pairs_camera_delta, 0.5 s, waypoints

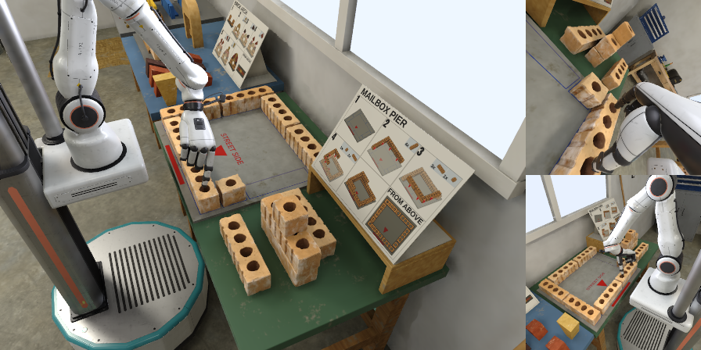R -217 -21 1295, -25 79 56, 41 61 -68, 87, tips 22 -8 176, 22 139 179, 9 62 96, -14 61 84, -31 57 78. Base. Camera 961, -1 -74 -67

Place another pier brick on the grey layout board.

position x=+53 y=+42 z=-88 rotation rx=+2.7 ry=+3.5 rz=-3.2 grip=-1 thumb thumb_x=+0 thumb_y=+0 thumb_z=+0 index index_x=+0 index_y=+1 index_z=+0 middle middle_x=+0 middle_y=+0 middle_z=+9 ring ring_x=+0 ring_y=-4 ring_z=+8 little little_x=+1 little_y=-1 little_z=+7 | base forward=+0 left=+0 turn_left=+0.0
